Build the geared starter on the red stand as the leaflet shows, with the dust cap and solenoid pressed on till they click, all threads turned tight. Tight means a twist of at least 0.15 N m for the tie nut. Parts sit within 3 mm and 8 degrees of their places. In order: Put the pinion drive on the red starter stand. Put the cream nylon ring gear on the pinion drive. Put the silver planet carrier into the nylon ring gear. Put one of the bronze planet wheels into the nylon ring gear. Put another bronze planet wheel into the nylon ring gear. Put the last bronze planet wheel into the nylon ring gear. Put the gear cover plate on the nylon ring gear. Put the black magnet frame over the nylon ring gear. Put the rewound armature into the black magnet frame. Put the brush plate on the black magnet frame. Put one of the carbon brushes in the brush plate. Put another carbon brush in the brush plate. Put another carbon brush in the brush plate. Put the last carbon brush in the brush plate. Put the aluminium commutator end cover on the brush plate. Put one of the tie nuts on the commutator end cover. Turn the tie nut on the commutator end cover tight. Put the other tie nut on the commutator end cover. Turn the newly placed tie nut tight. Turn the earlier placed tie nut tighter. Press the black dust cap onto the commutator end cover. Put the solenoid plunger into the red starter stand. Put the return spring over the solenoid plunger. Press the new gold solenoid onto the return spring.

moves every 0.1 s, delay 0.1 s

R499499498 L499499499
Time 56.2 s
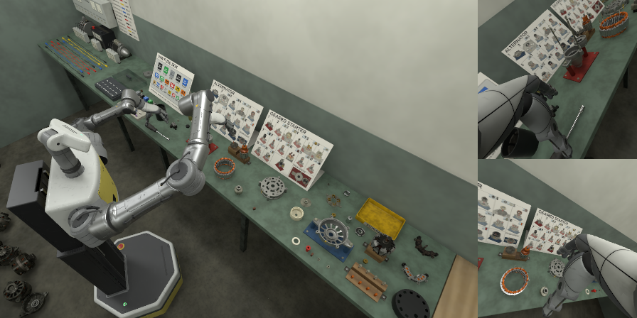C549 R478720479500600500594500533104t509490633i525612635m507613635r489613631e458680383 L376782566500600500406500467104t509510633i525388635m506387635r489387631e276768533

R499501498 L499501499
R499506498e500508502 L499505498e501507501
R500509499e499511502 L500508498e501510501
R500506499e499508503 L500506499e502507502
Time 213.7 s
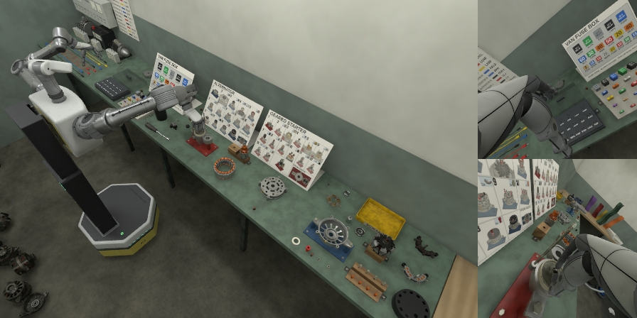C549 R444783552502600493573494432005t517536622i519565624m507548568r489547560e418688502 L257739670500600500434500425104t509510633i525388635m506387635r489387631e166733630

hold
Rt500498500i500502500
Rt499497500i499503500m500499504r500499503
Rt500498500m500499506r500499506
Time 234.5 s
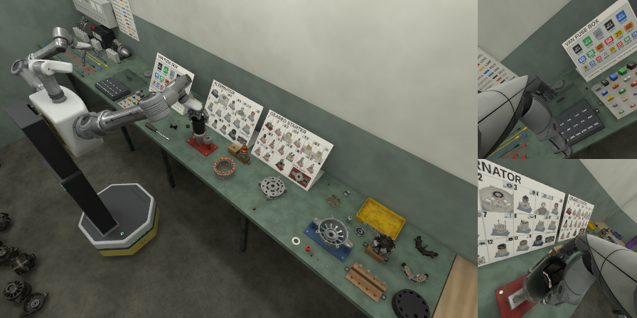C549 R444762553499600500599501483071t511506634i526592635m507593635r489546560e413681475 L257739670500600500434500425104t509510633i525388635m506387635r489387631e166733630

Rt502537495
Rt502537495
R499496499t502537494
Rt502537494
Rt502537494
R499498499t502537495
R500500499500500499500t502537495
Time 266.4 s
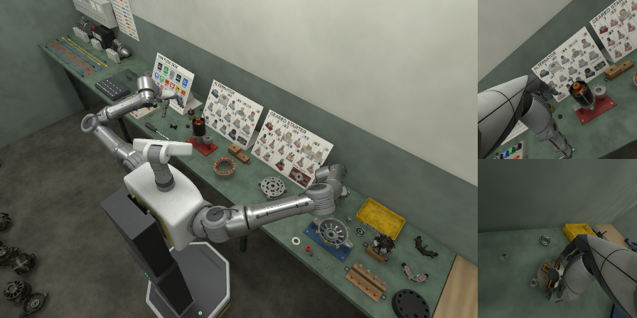C549 R635808447500600500599500484039t512513634i516587635m507547570r489545561e578712383 L413739542500600500433500426104t509510633i525388635m506387635r489387631e322733503

R496460495500506500500t501516498i501486498m500501498r500502499
R493453492500511500500t501516498
R490456490500514500500t501516499
R489462489500517501500t500515499i501486499
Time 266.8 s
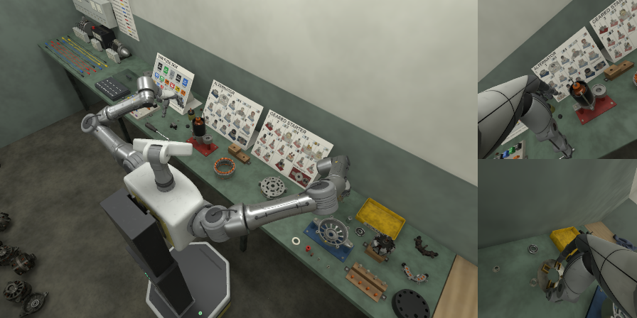C549 R633791445501600501596499472039t512513634i516588635m507548567r489547560e577703379 L413739542500600500433500426104t509510633i525388635m506387635r489387631e322733503

R489468488500518501500t500515499
R488473488499518501500t500515499
R488475487499519501500t500515498
R489475487499519500500t500515498e495488505
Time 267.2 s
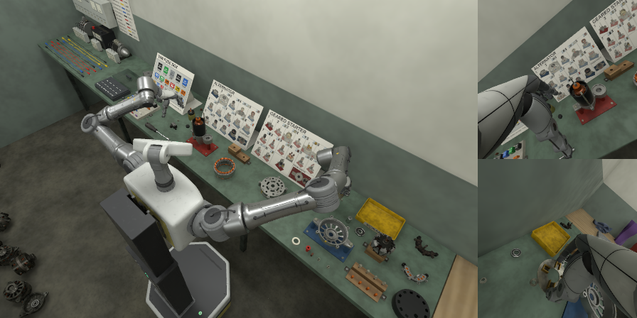C549 R628778440500600501585500448039t512513634i516588635m507548567r489547560e575696377 L413739542500600500433500426104t509510633i525388635m506387635r489387631e322733503

R488475487499518500500t500515498e495488505
R488475487499518501500t500514498e496490504
R489476487499519501500t500514498
R489476488500519501500t500514498
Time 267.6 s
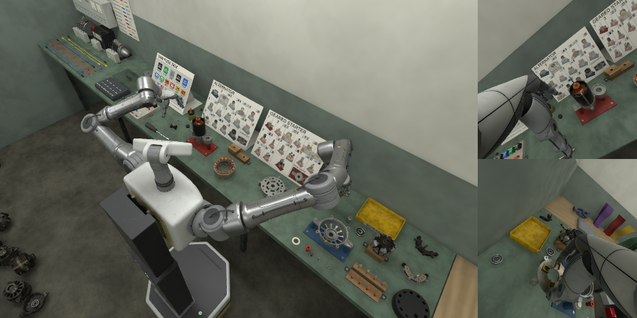C549 R623767435501600501568500426039t512513634i516588636m507548567r489547560e573690377 L413739542500600500433500426104t509510633i525388635m506387635r489387631e322733503

R488476488500518501500t500514499
R489475487499518501500t500514499
R489475487499519500500t500514499
R488476487499519500500t500515499
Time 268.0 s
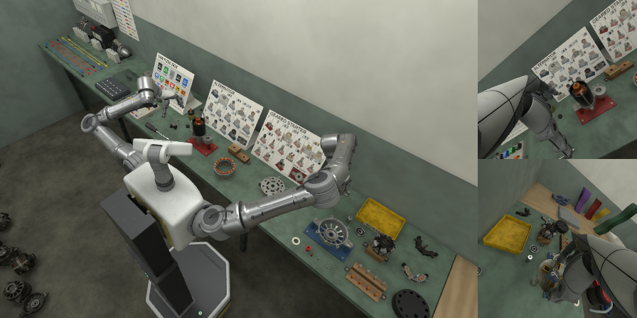C549 R618755429501600501542500409039t512513634i516588636m507548567r489547560e571685376 L413739542500600500433500426104t509510633i525388635m506387635r489387631e322733503

R488475488500518501500t500515499
R489476488500518501500t500515498
R490478488499516501500t500515498
R491481489499514501500t500515498e495492503
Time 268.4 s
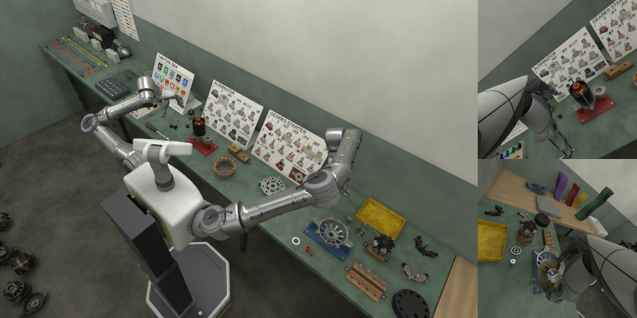C549 R613746425501600501519501402039t512513634i516588636m507548567r489547560e570683374 L413739542500600500433500426104t509510633i525388635m506387635r489387631e322733503

R493486492500511501500t500515498e495491504
R495489495500508500500t500514499e496493504
R497494496t500514499
Rt500515499
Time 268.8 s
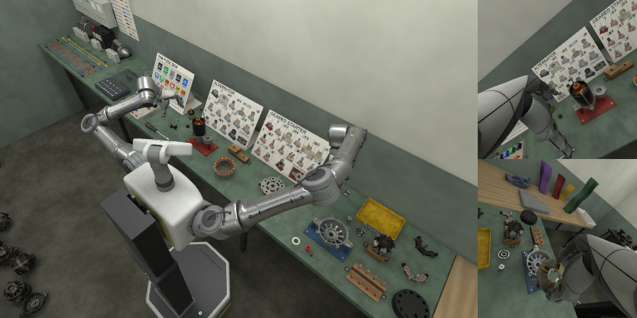C549 R611741422500600501505501400039t512513634i516588636m507548567r489547560e568679374 L413739542500600500433500426104t509510633i525388635m506387635r489387631e322733503

Rt500515498
Rt500515498
Rt500515498
Rt500515499 B500503500
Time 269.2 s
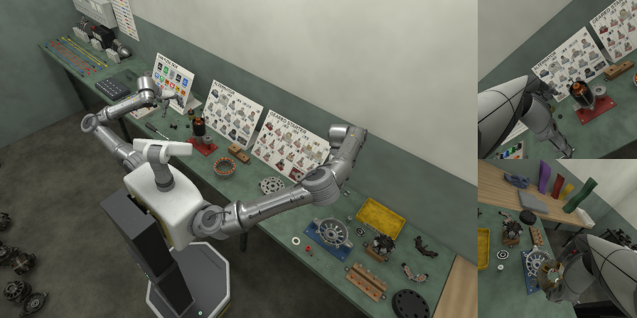C549 R611741422500600500505500400039t512513634i516588636m507548567r489547560e568679374 L413739542500600500433500426104t509510633i525388635m506387635r489387631e322733503

Rt500514499 B499508500
Rt500514499 B499513500
Rt500515498 B499519500
Rt500515498 B498525500
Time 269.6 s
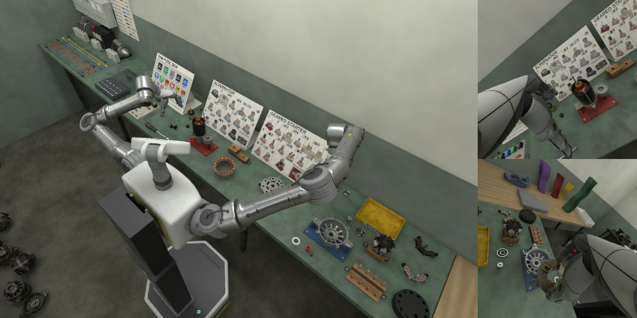C549 R608741424500600500505500400039t512513634i516588636m507548567r489547560e566679376 L410738545500600500433500426104t509510633i525388635m506387635r489387631e319733505

Rt500515498 B498530500
Rt500515498 B498535500
Rt500515499 B497540500
R499498500t500514499 B496544500
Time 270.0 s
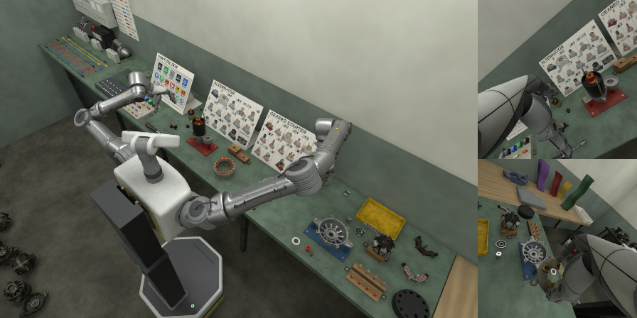C549 R597741433500600500505500400039t512513634i516588636m507548567r489547560e556679384 L399738553500600500433500426104t509510633i525388635m506387635r489387631e309733513

Rt500514499 B496548501
Rt500515498 B496553501
Rt500515498 B496557500
Rt500515498 B496560500
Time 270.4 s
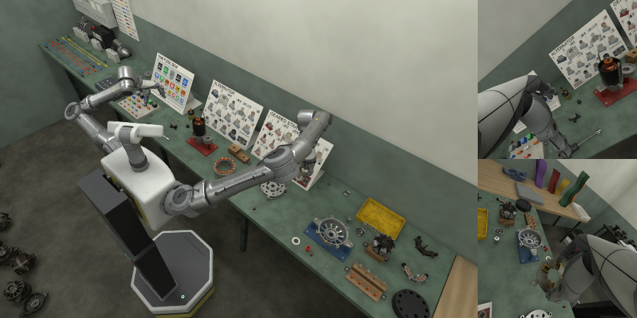C549 R579741447500600500505500400039t512513634i516588636m507548567r489547560e539679397 L381738567500600500433500426104t509510633i525388635m506387635r489387631e292733526

Rt500514499 B496563500
Rt500514499 B496565500
Rt500515499 B495567500
Rt500515498 B495570501
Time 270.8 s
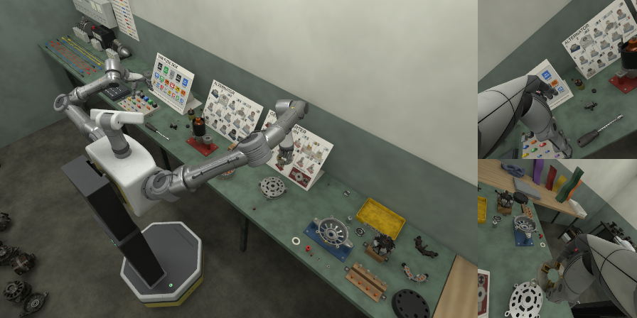C549 R557741464500600500505500400039t512513634i516588636m507548567r489547560e517679414 L359739585500600500433500426104t509510633i525388635m506387635r489387631e270733543

Rt500515498 B495571501
Rt500515498 B495571500
Rt500515499 B495572500
Rt500514499 B495572501
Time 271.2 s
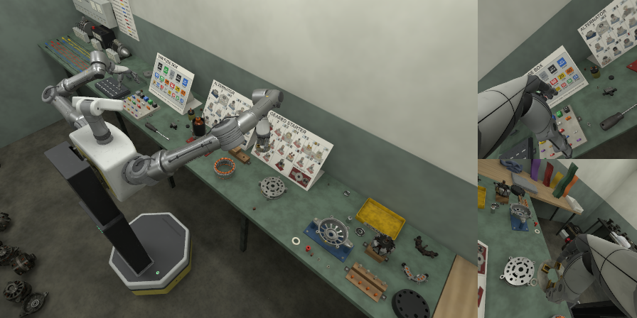C549 R531741484500600500505500400039t512513634i516588636m507548567r489547560e492679433 L333739604500600500433500425104t509510633i525388635m506387635r489387631e245733562

Rt500514499 B495572500
Rt500515498 B495570500
Rt500515498 B495569500
Rt500515498 B495568501
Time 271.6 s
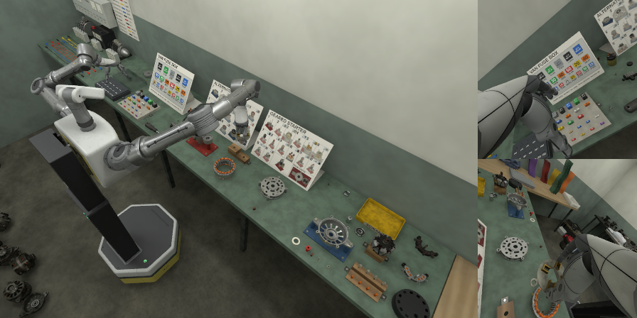C549 R503741506500600500505500400039t512513634i516588636m507548567r489547560e461679458 L305739626500600500433500425104t509510633i525388635m506387635r489387631e214733586

Rt500515498 B495565501
Rt500514499 B495563500
Rt500514499 B496560500
Rt500515499 B496557500
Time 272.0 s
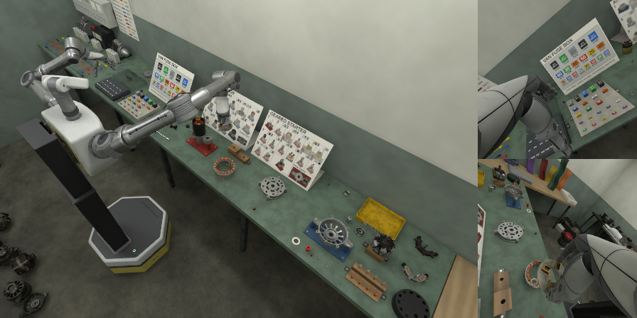C549 R484741521500600500505500400039t512513634i516588636m507548567r489547560e444679471 L285739641500600500433500425104t509510633i525388635m506387635r489387631e197733599

Rt500515498 B496553500
Rt500515498 B496548500
Rt500515498 B497544500
Rt499515499 B497540500
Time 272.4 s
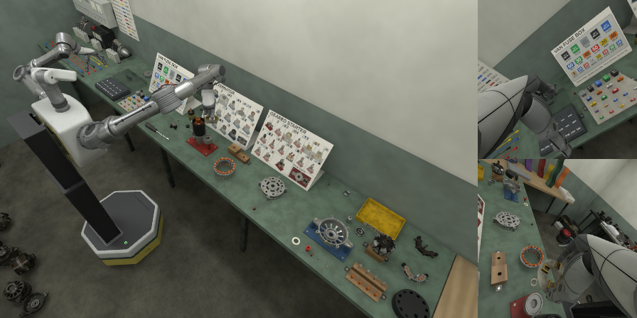C549 R465741535500600500505500400039t512513634i516588636m507548567r489547560e425679485 L267739655500600500434500425104t509510633i525388635m506387635r489387631e178733613

Rt499515499 B498535500
Rt499515499 B498529501
Rt499515498 B498525501
Rt499515498 B499519500
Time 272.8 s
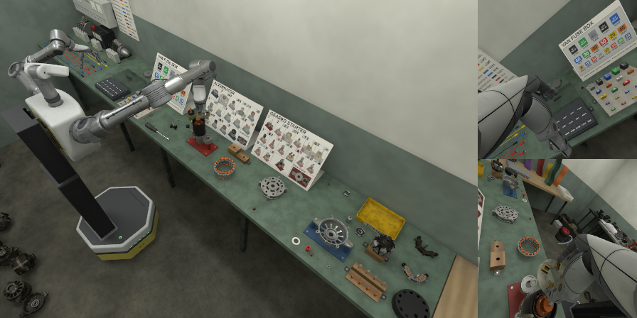C549 R454741545500600500505500400039t512513634i516588636m507548567r489547560e413679495 L255739664500600500434500425104t509510633i525388635m506387635r489387631e165733623

Rt499515498 B499513500
Rt499515498 B499508500
Rt499515498
Rt499515498
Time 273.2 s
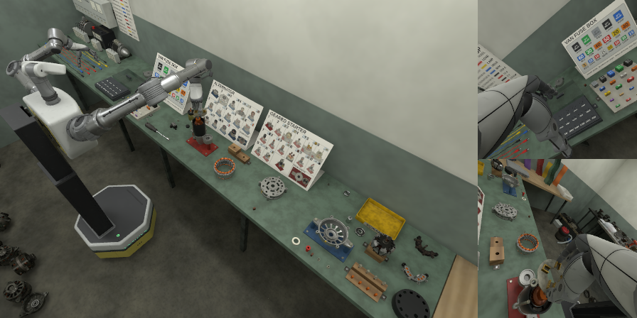C549 R450741547500600500505500400039t512513634i516588636m507548567r489547560e408679499 L251739667500600500434500425104t509510633i525388635m506387635r489387631e160733627

Rt499515498
Rt499515498
Rt499515499
Rt499514499
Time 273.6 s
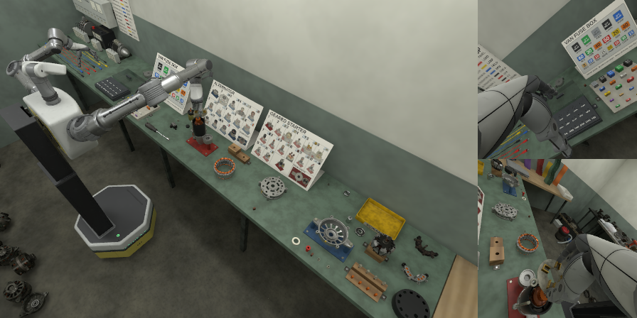C549 R450741547500600500505500400039t512513634i516588636m507548567r489547560e408679499 L251739667500600500434500425104t509510633i525388635m506387635r489387631e160733627

Rt499515499
Rt499515498
Rt499515498
Rt499515498
R497501500t499515498
R492509505t499515498
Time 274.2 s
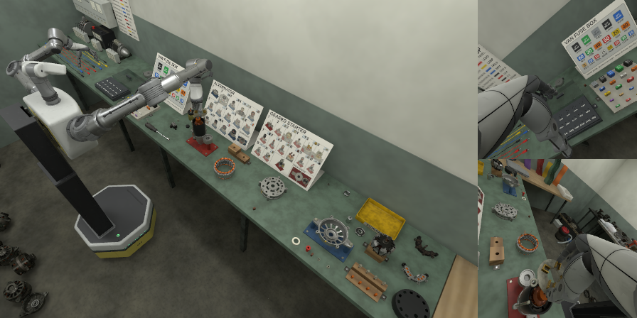C549 R450741547500600500505500400039t512513634i516588636m507548567r489547560e408679499 L251739667500600500434500425104t509510633i525388635m506387635r489387631e160733627

R488516510500501500500t499515498
R488519510t499515498
R490516507t499514499
R494508502t499515499
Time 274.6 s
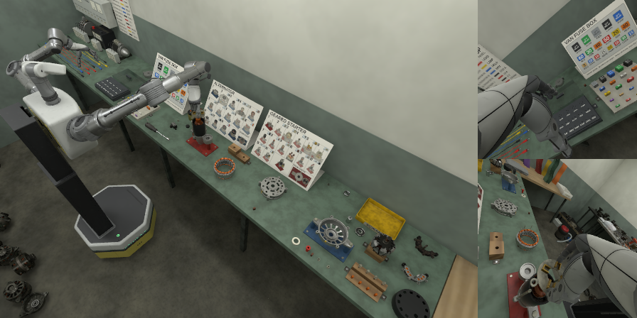C549 R446747551500600500504500400039t512513634i516588636m507548567r489547560e408681502 L251739667500600500434500425104t509510633i525388635m506387635r489387631e160733627

Rt499515499
Rt499515498
Rt499515498
R500500499500501500500t499515498
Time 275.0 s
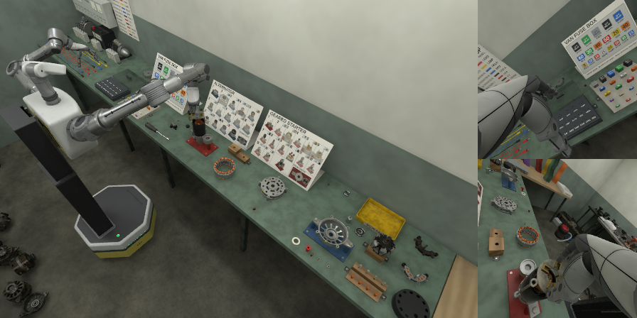C549 R444749552500600500504500400039t512513634i516588636m507548567r489547560e409682502 L251739666500600500434500425104t509510633i525388635m506387635r489387631e160733627

R500502499t499515498
R500504499501501501500t499515498
R500504499t499515498
R500504498t499515498
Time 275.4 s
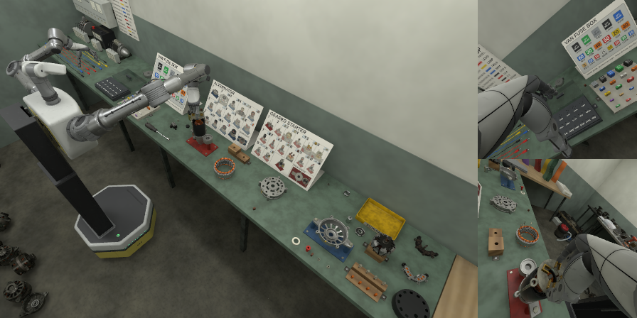C549 R445751552500600500503500400039t512513634i516588636m507548567r489547560e409683502 L251739667500600500434500425104t509510633i525388635m506387635r489387631e160733627

R500505498t499515498
R500505499t499515499
R499504499t499515499
R499504499t499515499
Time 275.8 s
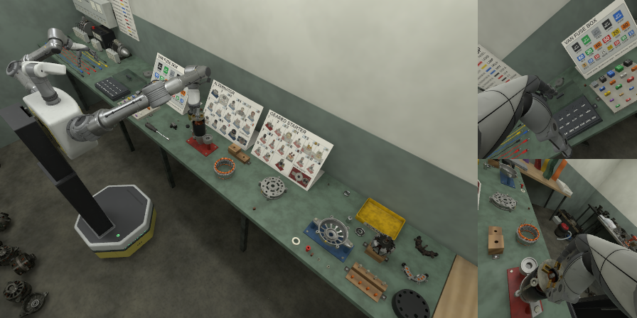C549 R445753552499600501503501400039t512513634i516588636m507548567r489547560e410684502 L251739667500600500434500425104t509510633i525388635m506387635r489387631e160733627

R500504498t499515498
R500504498t499515498
R500505498t499515498
R499505499t499515498
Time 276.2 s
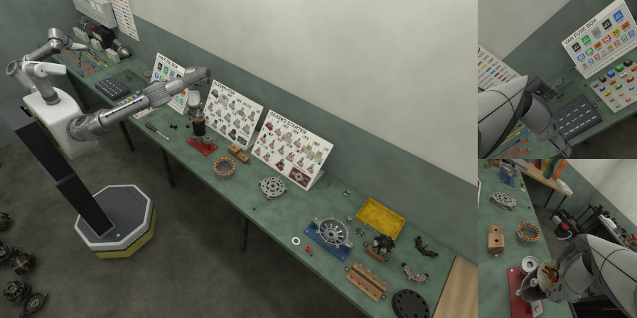C549 R445755552499600501503501400039t512513634i516588636m507548567r489547560e410685502 L251739667500600500434500425104t509510633i525388635m506387635r489387631e160733627

R499505499t499515498
R500504499t499515498
R500504499t499515498
R499504499t499514498
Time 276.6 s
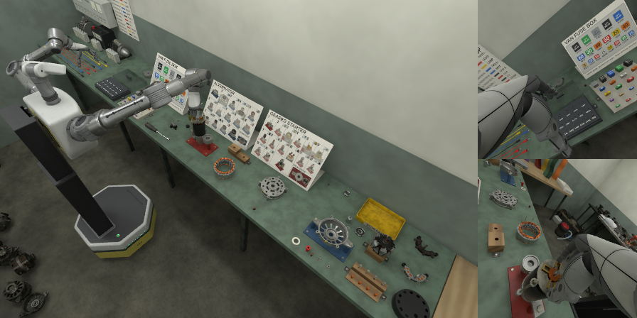C549 R445758552499600501503501400039t512513634i516588636m507548567r489547560e410686503 L251739667500600500434500425104t509510633i525388635m506387635r489387631e160733627

R499504498t499514498
R499504498t499515499
R500505499t499515499
R500504499t499515499
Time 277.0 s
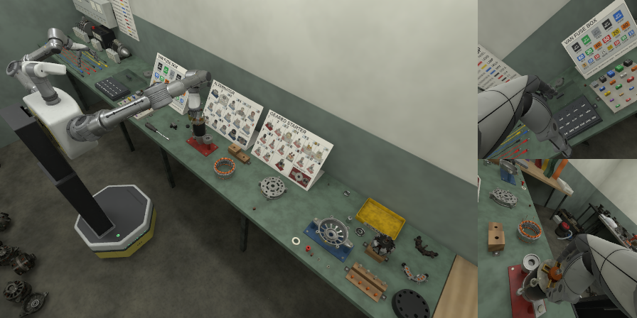C549 R445760552499600501503501400039t512513634i516588636m507548567r489547560e411687503 L251739667500600500434500425104t509510633i525388635m506387635r489387631e160733627

Rt499515498
Rt499515498
Rt499515498
Rt499515498i502485498
Rt499510499i501490499
Rt500502500i500498500
Rt500499500i499501500
hold
Ri500501500
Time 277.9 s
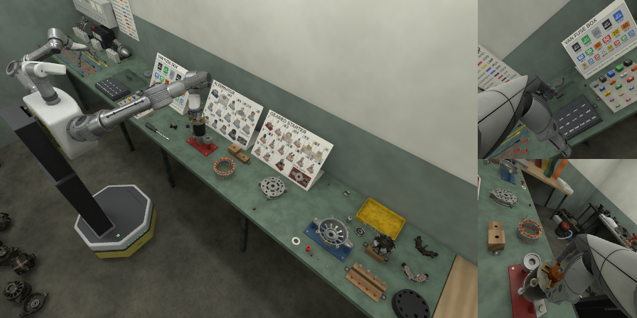C549 R445761552499600501503501400043t512510634i516590635m507548567r489547560e411687503 L251739667500600500434500425104t509510633i525388635m506387635r489387631e160733627

Rt500499500i500501500
Rt499498500i500503500
hold
Rt500499500
Rt500501500
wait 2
R500486499
R499471500500499500500i500499500
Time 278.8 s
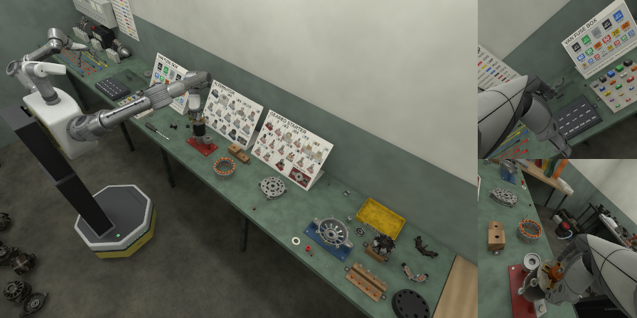C549 R445761552499600501503501400044t512510634i516592635m507548567r489547560e411687503 L251739667500600500434500425104t509510633i525388635m506387635r489387631e160733627

R495462505500495500500t500499500i500501500m500499505r500498504
R491462512500490499500t500500501i500498500m500499513r500496511e489480509
R487473520499485499500t500504500i500495500r500497510
R485486525499482500500t501507500i500491500m500500507
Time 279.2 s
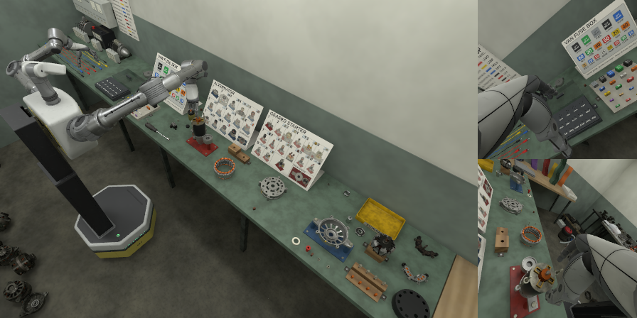C549 R442745556500600501514501401043t512510634i516591635m507547577r489543568e408680503 L251739666500600500434500425104t509510633i525388635m506387635r489387631e160733627

R485494526499481500500t501508500i500490500
R485498525500481500500t501509500i500489500
R485498524500481500500t501507500i500489500
R484497524500481499500t501507500i500489500
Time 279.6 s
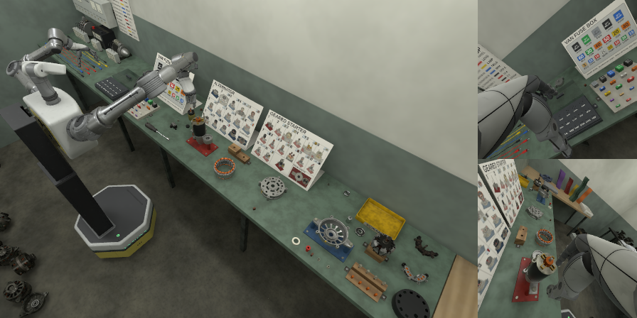C549 R436743568499600499542500409027t514520634i516579635m507547580r489543571e404677510 L251739667500600500434500425104t509510633i525388635m506387635r489387631e160733627

R484498525500482499500t501508500i500495500
R485498525500482500500t501509500i500496500
R486498525500481500500t500503499i501494499m500500499
R485498525500481500500t500499500i500498500m499500500
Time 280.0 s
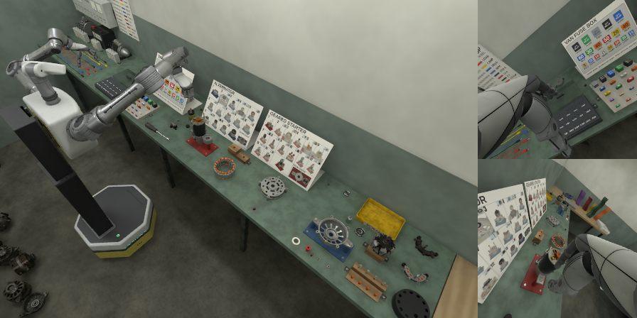C549 R429742580500600498566498425013t515529634i516571636m507547580r489543571e401675516 L251739667500600500434500425104t509510633i525388635m506387635r489387631e160733627

R485498524500481500500t500501500m500500501e491495513
R485497524501481499500t500502500i500498500m500500501
R484497525501481499500t501508498i501492498m500500498r500500498
R485498525501481500500t500502500i499501500m500500499r500500501
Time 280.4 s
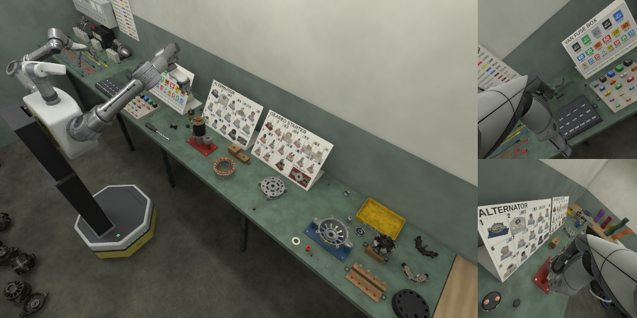C549 R422742592502600498585497447011t515530634i517567635m507547581r489543571e398672521 L251739667500600500434500425104t509510633i525388635m506387635r489387631e160733627

R485498524501481500500i499504501r500500501
R485498524500481499500i499505501m500500501
R485497524500481499500
R485498525501481500500
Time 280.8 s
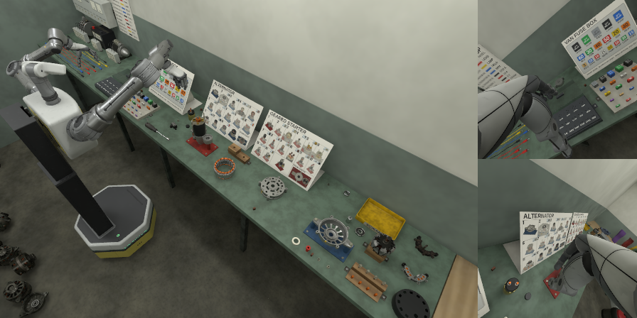C549 R416741604503600498596497474010t515532634i516568636m507547580r489543571e395672526 L251739667500600500434500425104t509510633i525388635m506387635r489387631e160733627

R485498525501481500500
R485498524501481500500
R485497524501481499500
R485497524501482499500
